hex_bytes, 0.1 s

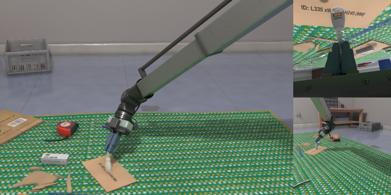R -134 701 1191, -36 73 -58, 84 0 -54, 7. Camera 806, 1 38 93, 100 -2 0

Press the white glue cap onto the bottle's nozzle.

800800800800800800BF5
